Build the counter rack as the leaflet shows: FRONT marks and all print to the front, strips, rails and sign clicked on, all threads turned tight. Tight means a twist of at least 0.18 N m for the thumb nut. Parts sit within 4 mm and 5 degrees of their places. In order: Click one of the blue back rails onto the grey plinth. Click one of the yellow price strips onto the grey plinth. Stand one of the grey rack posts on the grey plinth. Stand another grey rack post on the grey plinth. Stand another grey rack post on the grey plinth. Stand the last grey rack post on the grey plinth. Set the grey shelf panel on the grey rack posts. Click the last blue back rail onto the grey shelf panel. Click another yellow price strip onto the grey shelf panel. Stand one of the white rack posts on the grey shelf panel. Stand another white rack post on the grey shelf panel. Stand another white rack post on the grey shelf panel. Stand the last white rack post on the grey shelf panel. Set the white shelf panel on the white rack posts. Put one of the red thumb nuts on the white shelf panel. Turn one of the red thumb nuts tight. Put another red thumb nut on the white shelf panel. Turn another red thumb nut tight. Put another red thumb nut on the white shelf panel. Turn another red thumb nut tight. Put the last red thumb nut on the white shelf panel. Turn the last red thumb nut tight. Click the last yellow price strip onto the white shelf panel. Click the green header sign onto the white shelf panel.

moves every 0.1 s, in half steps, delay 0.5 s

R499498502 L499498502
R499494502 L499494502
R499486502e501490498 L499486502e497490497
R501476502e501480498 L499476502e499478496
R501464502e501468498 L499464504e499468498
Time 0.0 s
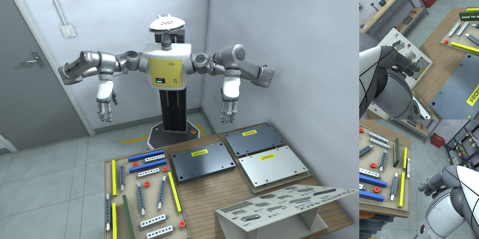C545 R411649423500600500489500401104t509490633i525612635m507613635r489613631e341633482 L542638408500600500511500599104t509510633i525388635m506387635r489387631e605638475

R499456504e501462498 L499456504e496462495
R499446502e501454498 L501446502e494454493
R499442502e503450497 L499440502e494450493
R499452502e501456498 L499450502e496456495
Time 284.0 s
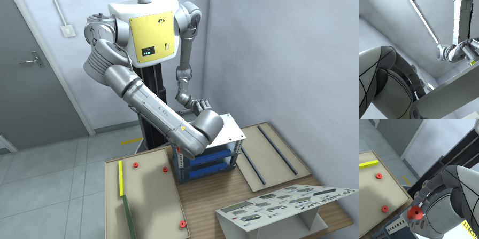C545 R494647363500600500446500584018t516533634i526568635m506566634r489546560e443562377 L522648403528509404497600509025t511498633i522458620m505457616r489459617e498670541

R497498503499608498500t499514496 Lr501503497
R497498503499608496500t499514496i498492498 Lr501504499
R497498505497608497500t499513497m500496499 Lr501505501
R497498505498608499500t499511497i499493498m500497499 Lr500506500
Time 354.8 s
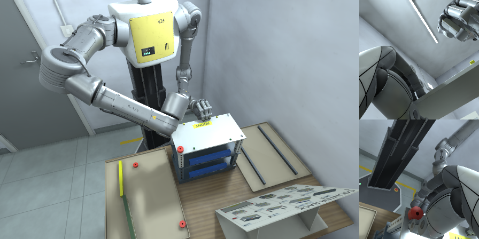C545 R485647395499600500506500600019t516532634i526566635m507567635r488546560e414562370 L522648403528510404498600509025t511498633i522458620m505457616r489459615e498671541

R499498504499582498500t501521493i498489497m500490496 Lr499502498
R500498506499540496500t501522493 Lr500501500
R501498504498510499500t501519494 Lr500501501
Rt500515495i499492497m500492497 Lr500501501
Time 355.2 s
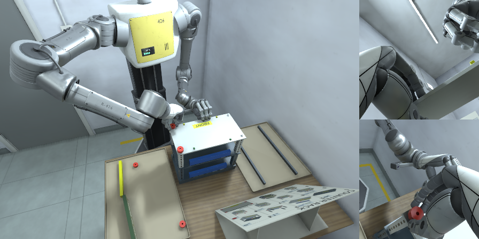C545 R485647394498600500573501568019t516532634i526567635m506567635r488546560e395559371 L521648403528510404498600509025t511498633i522458620m505457616r489459615e498671541

Rt500511497i499494498m500495498 Lr500501501
Rt499508498i499495499m500496499
Rt499508498i499496499
Rt499508498 Lr500500499
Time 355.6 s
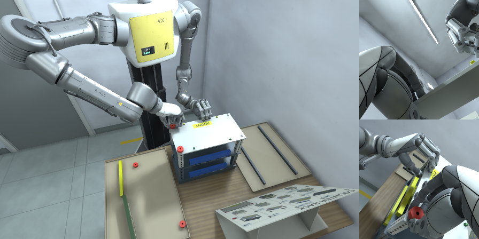C545 R485647395500600501596500527017t516533634i526566635m506567635r488546560e394545374 L522648403528510404498600509025t511498633i522458620m505457616r489459614e498670541

R501498504t499507498 Lr500500498
Rt499507499i499496499m500496499 Lr500500497
R499498504t499506499i499497499 Lr500500497
Rt499507498r501500501
Rt499505498m500497498 Lr500501500
R501498504t499503499i499498499m500498499 Lr501501502
R501496504500498500500t500501500i500499500m500499500r499500500 Lr501502503
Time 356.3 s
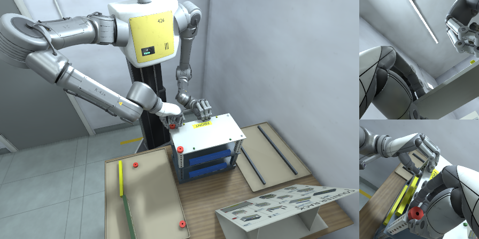C545 R485647394500600500596500528019t515532634i526566635m506567635r488546560e394544374 L522648403528510404497600509025t511498633i522458620m505457616r489458614e498670541

R501496504500494500500t500500501i500501500m500500501r499500499
R501496504500478500500m500501500 Lr500503501
R501496504500458500500t500499500i500501500 Lr500502499
R501496502500428500500i500502500m500501499 Lr500502497
R501496502500404500500t500497499i500504500m500503500 Lr500500496
R503496503500390500500t499494499i500507500m500507500r500499503 Lr500499497
